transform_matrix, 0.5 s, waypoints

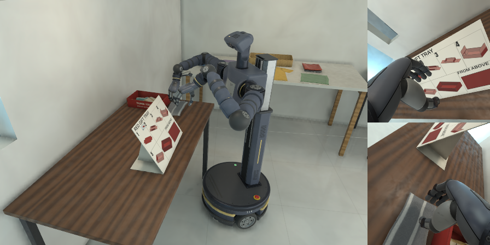R 396 -312 896, -5 -10 -99, 51 85 -12, 40, tips 15 20 124, 21 74 125, 4 74 125, -13 75 122, -28 77 110. L 460 171 1096, 13 -3 -99, -97 22 -14, 52, tips 15 -13 124, 21 -80 125, 4 -80 125, -13 -80 122, -28 -82 110. Base. Camera 753 1400 1703, -20 -84 -50, -97 24 -1
right matrix: -0.858 0.510 -0.054 0.396 0.513 0.852 -0.103 -0.312 -0.006 -0.116 -0.993 0.896; gripper: 0.040; thumb: 0.015 0.020 0.124; index: 0.021 0.074 0.125; middle: 0.004 0.074 0.125; ring: -0.013 0.075 0.122; little: -0.028 0.077 0.110
left matrix: -0.221 -0.966 0.134 0.460 -0.975 0.219 -0.031 0.171 0.001 -0.138 -0.990 1.096; gripper: 0.052; thumb: 0.015 -0.013 0.124; index: 0.021 -0.080 0.125; middle: 0.004 -0.080 0.125; ring: -0.013 -0.080 0.122; little: -0.028 -0.082 0.110
base: 0.000 0.000 0.000

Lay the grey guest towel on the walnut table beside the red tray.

right matrix: -0.858 0.514 -0.004 0.335 0.514 0.858 -0.003 -0.390 0.002 -0.004 -1.000 0.909; gripper: 0.041; thumb: 0.015 0.019 0.124; index: 0.021 0.075 0.125; middle: 0.004 0.075 0.125; little: -0.028 0.076 0.110
left matrix: -0.221 -0.966 0.135 0.460 -0.975 0.219 -0.030 0.171 0.000 -0.138 -0.990 1.096; index: 0.021 -0.079 0.125; ring: -0.013 -0.079 0.122; little: -0.028 -0.082 0.109
